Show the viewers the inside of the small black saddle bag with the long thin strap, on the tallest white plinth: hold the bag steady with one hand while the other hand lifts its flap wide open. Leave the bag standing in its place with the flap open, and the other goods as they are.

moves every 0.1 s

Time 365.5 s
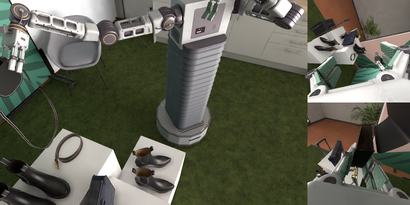C550 R356625405497552415404522517031e436640499 L559599470449542425476409466112e676624501

R503508503
R504518502
R505532501
R508541500499500500500
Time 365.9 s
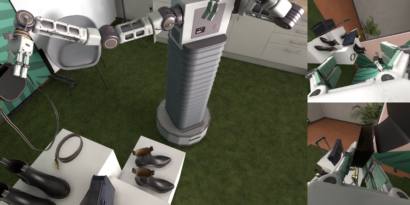C550 R357632405497552415404522517031e436648500 L559599470449542425476409466112e676624501

R512546499
R517545498
R524540497
R530537495
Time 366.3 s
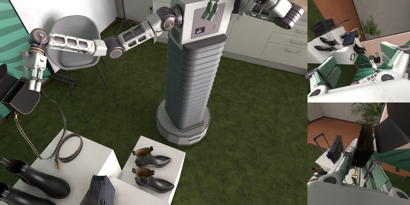C550 R363651403496552415404522517031e439667504 L558599470449542425476409466112e676624501

R534534493
R535533493e515534504
R534533493
R534534493
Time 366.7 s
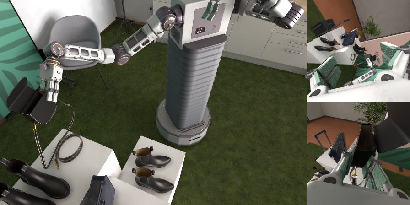C550 R379667399496552415404522517031e445684507 L559599470449542425476409466112e676624501

R532536495
R531536496
R530537496
R530537496
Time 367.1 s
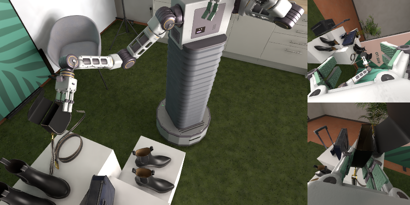C550 R391680396496552415404522517031e453696512 L559599470449542425476409466112e676623501

R529538497
R527539497e519521507
R523542498e520519506
R519544499e519517506
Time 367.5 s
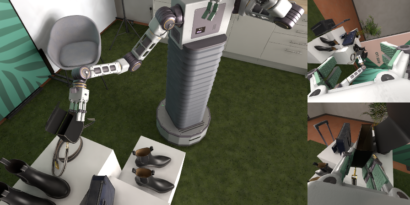C550 R403700394497552415404522517031e461705517 L559599470449542425476409466112e676623501

R515545499499499500500e516514506
R510546500e514512504
R506547501e513510502
R503546501e512508501
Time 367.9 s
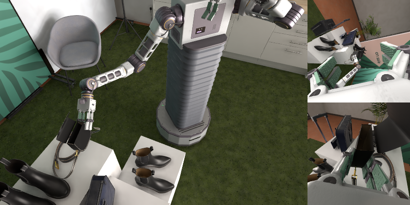C550 R407719394497551414404522516031e468711519 L559599470449542425476409466112e676623501

R502543501e509506499
R500539502e507504498
R499533503e505503497
R498527502
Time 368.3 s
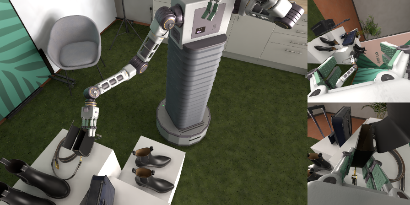C550 R406735394498551414404522516031e472714520 L559599470449542425476409466112e676623501

R498522502
R499517502
R500512502
R500507502
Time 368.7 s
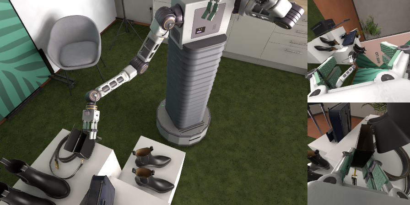C550 R406742394497551414404522516032e473714519 L559599470449542425476409466112e676623501

R500504502
hold
R500502501502500500500
hold
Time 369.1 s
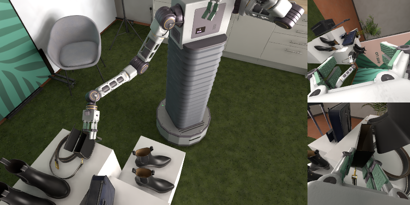C550 R406742394498551414404523516031e473714519 L559599470449542425476409466112e676623501

hold
R500500501500500500500
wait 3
R501499502500500500500
hold
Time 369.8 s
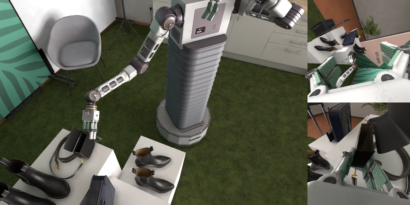C550 R406742394498551414404523516031e473714519 L559599470449542425476409466112e676623501

hold
hold
R500499501500500500510
R500500501500500500503
R500500501499500500505
